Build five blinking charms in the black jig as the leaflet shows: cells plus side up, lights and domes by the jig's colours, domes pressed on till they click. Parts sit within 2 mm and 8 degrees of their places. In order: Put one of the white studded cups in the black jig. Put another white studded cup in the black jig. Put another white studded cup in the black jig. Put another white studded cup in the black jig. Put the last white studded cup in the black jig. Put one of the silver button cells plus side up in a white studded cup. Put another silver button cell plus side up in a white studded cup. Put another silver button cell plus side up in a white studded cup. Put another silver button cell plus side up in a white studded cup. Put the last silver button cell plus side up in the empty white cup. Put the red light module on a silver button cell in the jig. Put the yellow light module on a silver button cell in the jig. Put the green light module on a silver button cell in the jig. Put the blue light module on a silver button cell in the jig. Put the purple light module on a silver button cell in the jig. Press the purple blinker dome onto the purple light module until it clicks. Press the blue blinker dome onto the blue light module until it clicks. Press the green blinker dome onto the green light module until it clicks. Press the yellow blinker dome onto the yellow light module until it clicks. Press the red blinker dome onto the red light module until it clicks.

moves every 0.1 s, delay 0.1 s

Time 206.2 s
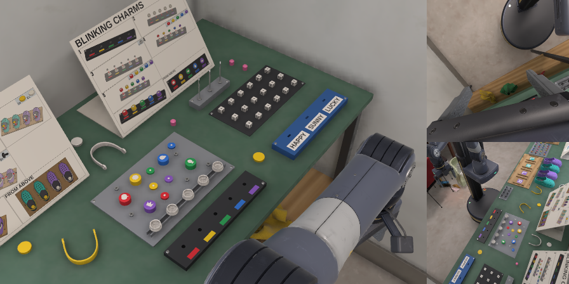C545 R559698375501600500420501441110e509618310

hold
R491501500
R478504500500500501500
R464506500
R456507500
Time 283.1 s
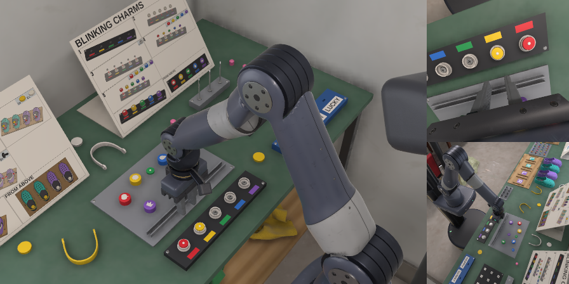C545 R481757449501600499437500422029e522635413

R470499542
R470500543501500501500
R470500543
R472500541
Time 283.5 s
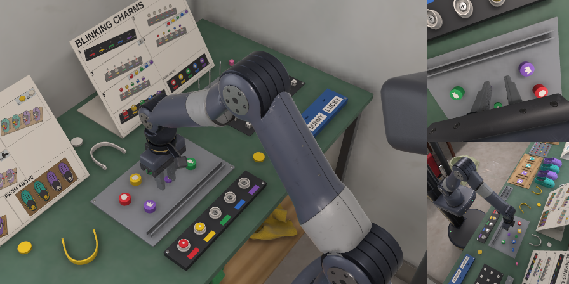C545 R468757468501600499437500422029e515646423

R478505532
R485509521
R493506510
R498501503
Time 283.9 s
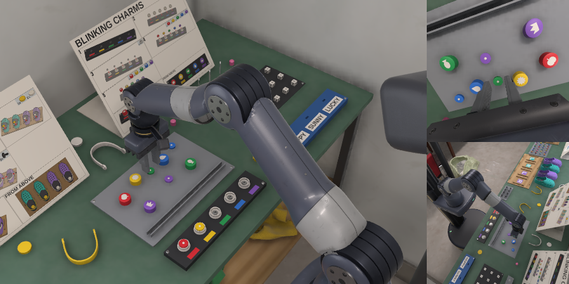C545 R458759482501600499437500422029e509658431

hold
hold
R501507500
R501514500
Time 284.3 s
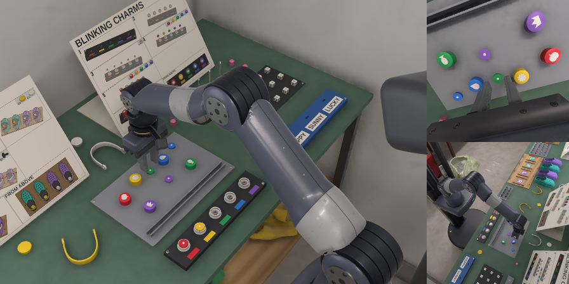C545 R457760483501600500437500422029e509659432

R501513500
R501508500
hold
hold
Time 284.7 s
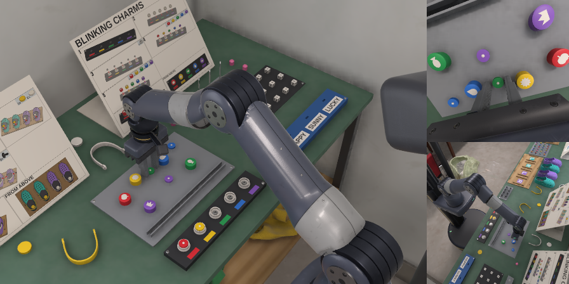C545 R457765483501600500437500422029e508662433

R500499499500500500488
hold
hold
R501500500
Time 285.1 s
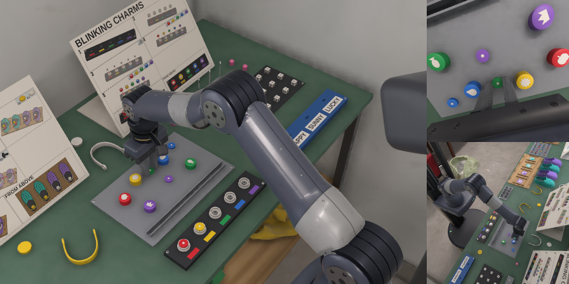C545 R457765483501600500437500422021e508662433

hold
R501500500500500500494
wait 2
R501489500
R503479498
R511478491
R520485483
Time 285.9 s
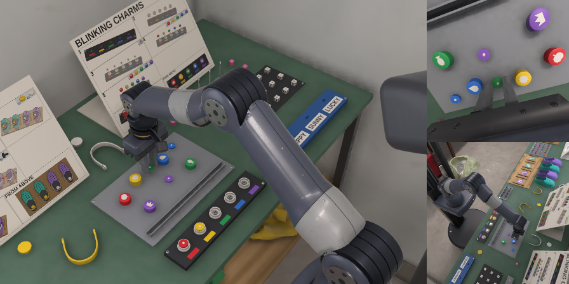C545 R457761483501600500437500422021e509660432

R529491476
R536497471
R539499468
R539499467
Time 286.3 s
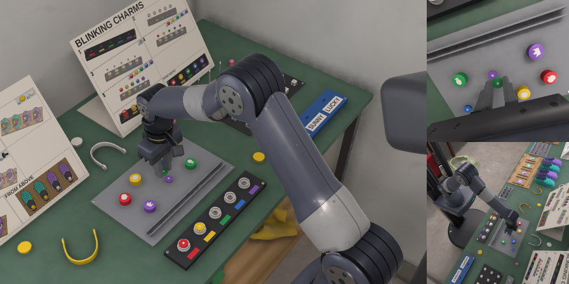C545 R469757473501600500437500422021e516647426

R540499467
R539499468
R539499468
R537500469
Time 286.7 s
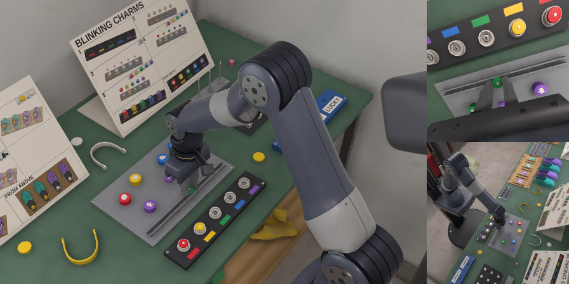C545 R486757459500600500437500422021e525636418

R530503475
R521506483
R511504491
R504501497
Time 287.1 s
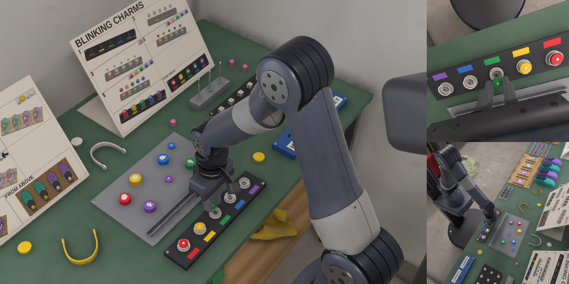C545 R499759448501600500437500422021e531630413

hold
hold
R500503500
R500505501
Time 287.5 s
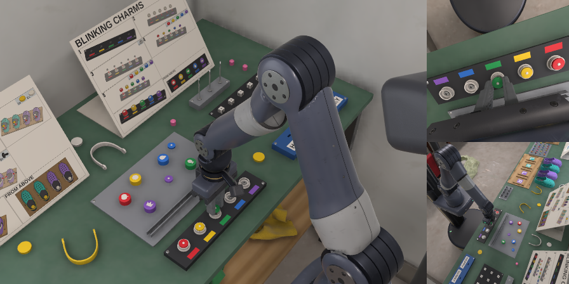C545 R499759447501600500437500422021e531630413

R501505501
R501503500500500500510
R501502500500500500508
hold
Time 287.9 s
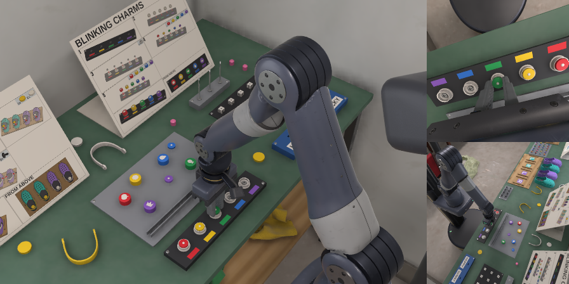C545 R500761448501600499437500422024e530631414

hold
R500499499
hold
hold
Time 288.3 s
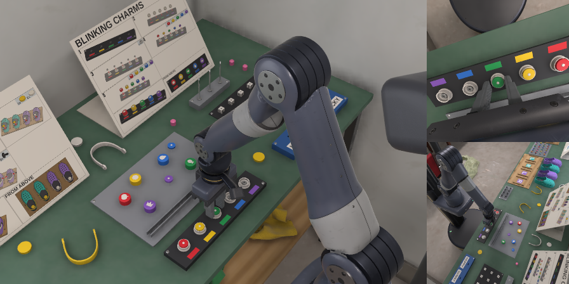C545 R499761447501600500437500422029e530632415

hold
R501496500
R500492502
R495490511
R489491523
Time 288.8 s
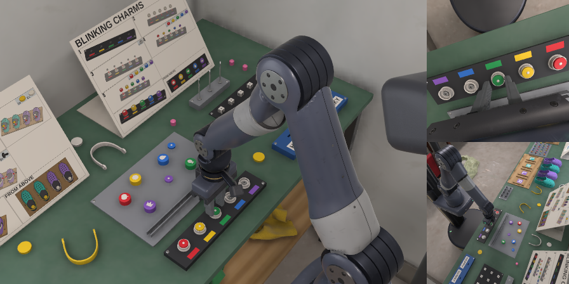C545 R499759448501600500437500422029e530631414

R483494534
R479498541
R478500544
R478500544
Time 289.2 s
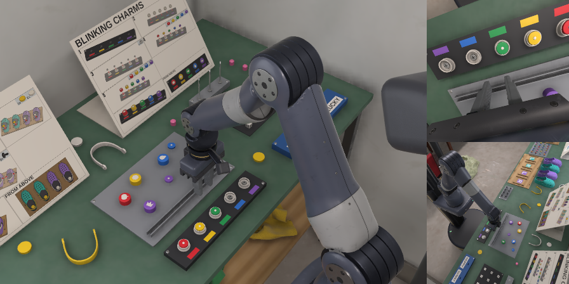C545 R491757464501600499437500422029e528635420

R478499544
R478499544
R478499543
R478500544
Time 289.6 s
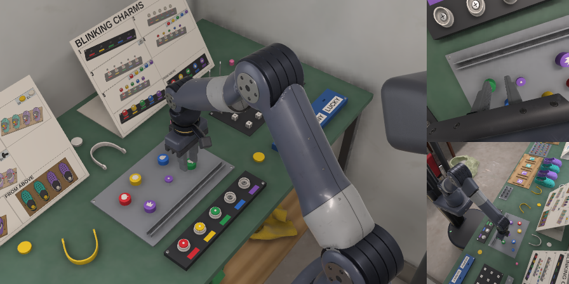C545 R482757484501600499437500422029e523645430

R478500544
R479500542
R484504533
R489509522
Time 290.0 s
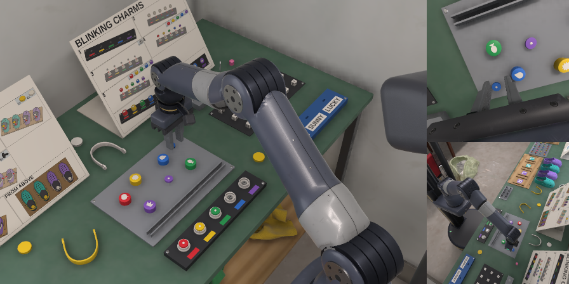C545 R472757502501600499437500422029e517661440

R494506511
R499501503
hold
hold
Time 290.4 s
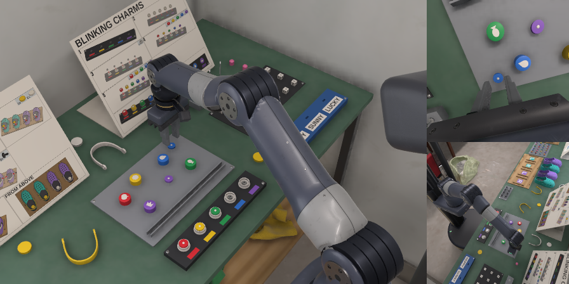C545 R470760506501600499437500422029e516668444

R500507499
R500514499
R501514499
R501508499
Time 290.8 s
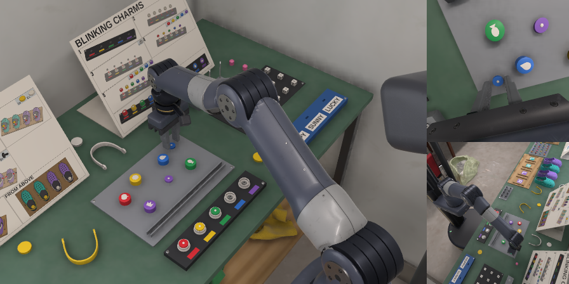C545 R470764506501600499437500422029e515670444

hold
hold
R501499500500500501488
hold
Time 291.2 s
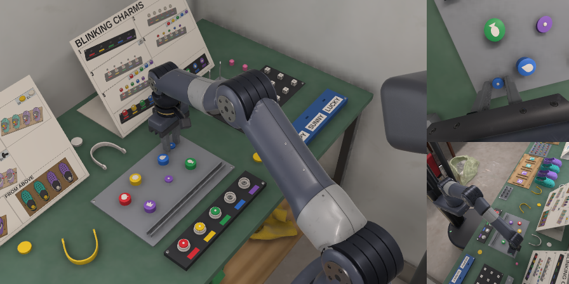C545 R470765506501600500437500422029e515671445

hold
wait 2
R500499499500500500494
hold
hold
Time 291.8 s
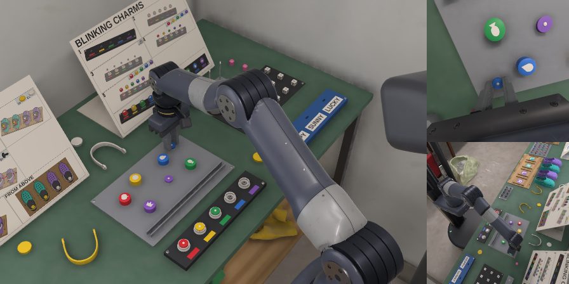C545 R470765506500600500437500422021e515671445

hold
R501489500
R503479498
R510478489
R518485478
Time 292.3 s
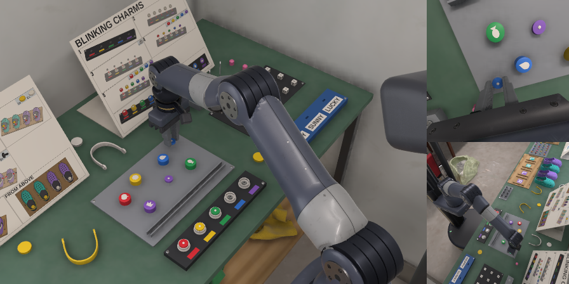C545 R471760506500600500437500422021e516668444

R527491468
R534496461
R536499457
R536499457
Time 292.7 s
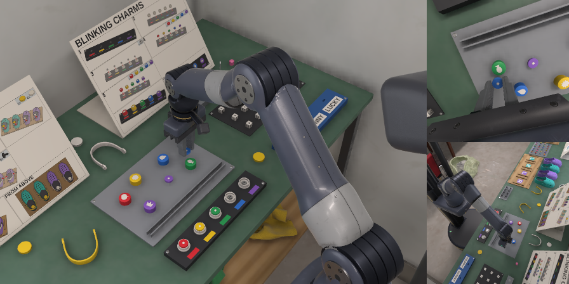C545 R483757491500600500437500422021e522652436

R536499457
R536499457
R536500457
R534500459
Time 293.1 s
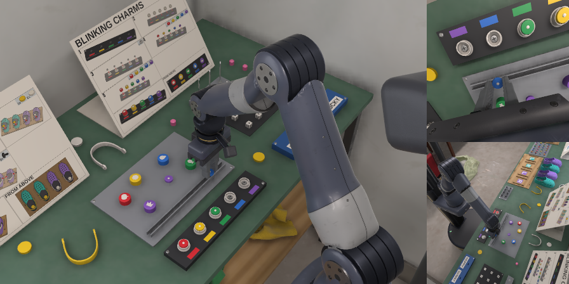C545 R498757472500600500437500422021e530638426

R528503466
R520505477
R510504489
hold
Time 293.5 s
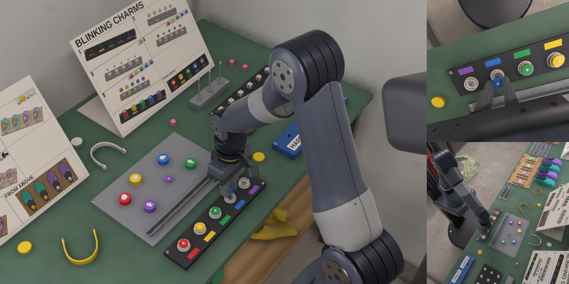C545 R509759460500600500437500422021e536632419

hold
hold
R501503500
R501506500
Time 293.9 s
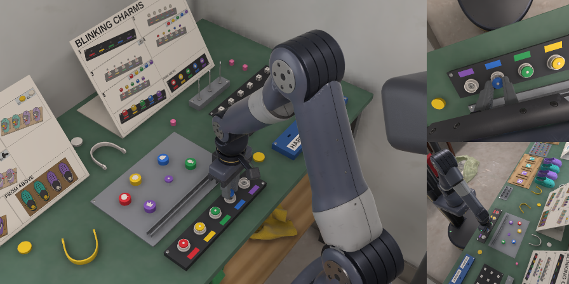C545 R509759459500600500437500422021e536631419

R501505500
R501503500500500500510
R501502499500500500508
hold
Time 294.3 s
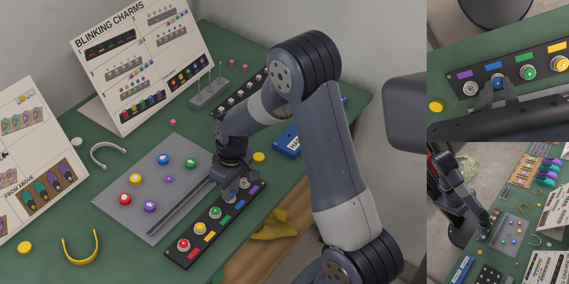C545 R509761459500600499437500422027e535633421

R500499500
R500499500
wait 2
R501496500
R499492501
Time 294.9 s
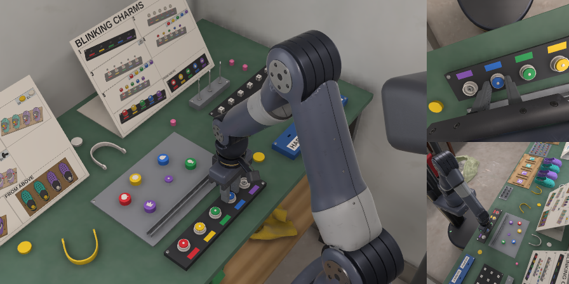C545 R509761459500600499437500422029e535633421

R489490504
R477491509500501499500
R467494514500502499500
R459497517500503500500
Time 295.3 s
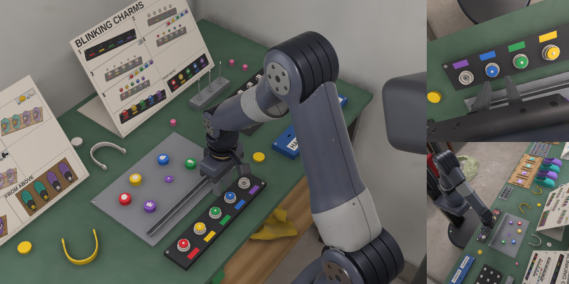C545 R502757462501600499436500423029e534633420

R456500518500503501500
R456500519500503501500
R456500519500503500500
R457501518500503500500
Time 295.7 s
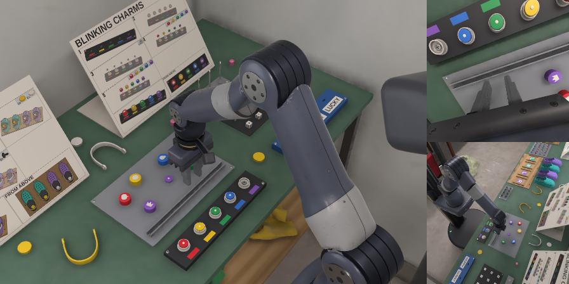C545 R483757471501600499433500426029e524640424

R467505514
R478508509501501501500
R490506504501501501500
hold
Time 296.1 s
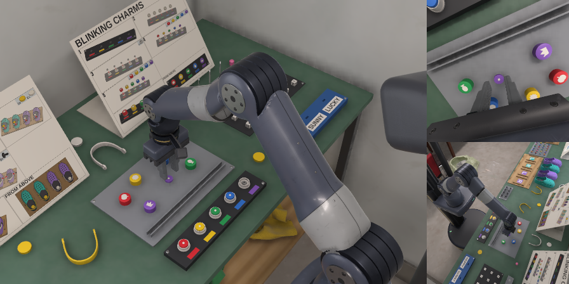C545 R470760476501600500431500428029e516649428

hold
hold
hold
R501507500
R501514500
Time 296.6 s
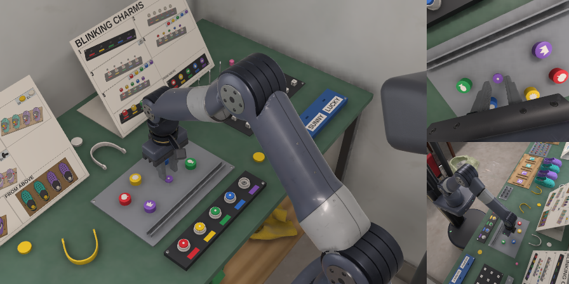C545 R470760476501600500431500428029e515649428

R500513500
R500508499
R501503499
hold
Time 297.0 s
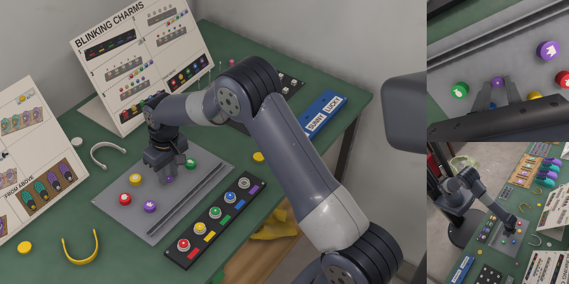C545 R470765476501600500431500428029e514652430

R501499500
R501499500500500500488
hold
hold
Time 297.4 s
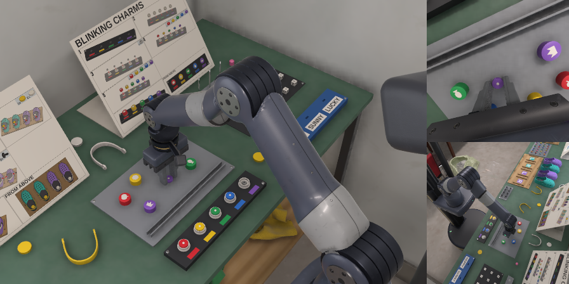C545 R470765476501600500431500428022e514652430

hold
hold
R501500499500500500494
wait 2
R500489500
R503479500
R514478498
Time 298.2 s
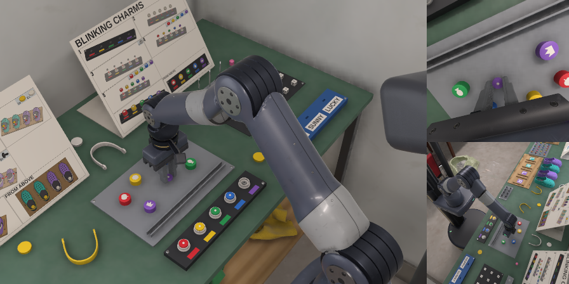C545 R470762476501600500431500428020e514651429

R528485497
R542492496
R551497494
R556499494
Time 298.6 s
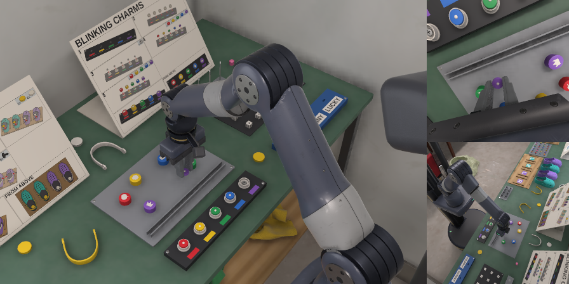C545 R484757475501600500431500428020e522643427

R555499494
R556499494
R554500494
R542503495
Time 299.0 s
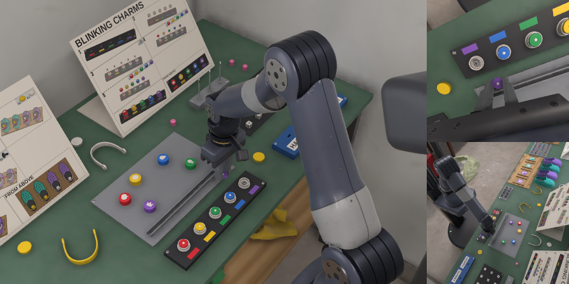C545 R508757472500600500431500428020e534635425

R529506497
R516504498
hold
hold
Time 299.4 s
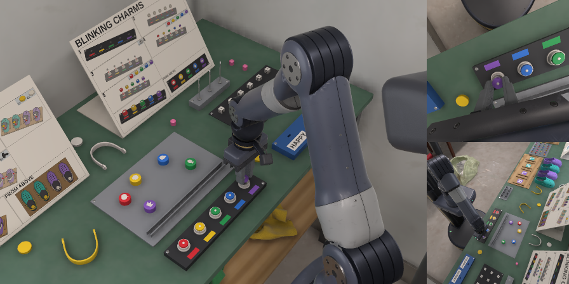C545 R519759471501600500431500428020e541633425

hold
R500500500
hold
R500500500
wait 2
R501503500
R501506500
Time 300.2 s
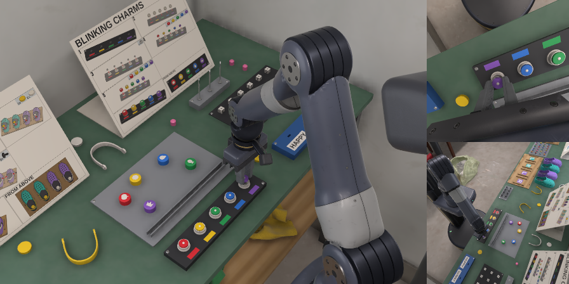C545 R518759471501600500431500428020e540633425

R500505500
R500503500500500500510
R500501500500500500508
hold
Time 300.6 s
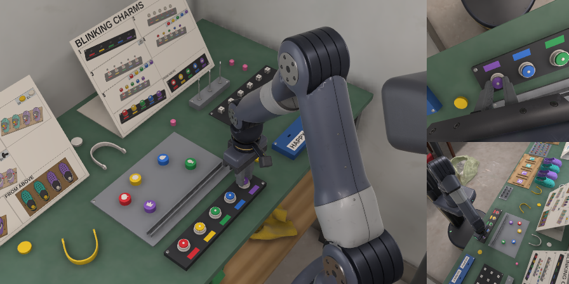C545 R518761471501600500431500428021e540635427

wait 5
R501500499
hold
hold
hold
R501495500
R499491499500501500509
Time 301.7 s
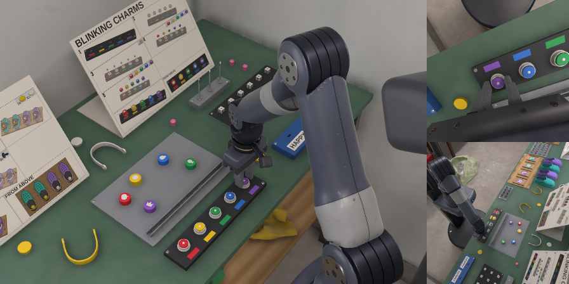C545 R518761471501600500431500428028e540635427

R490488496500504500500
R479487493500508500500
R468491490500512500500
R459496487500514500500
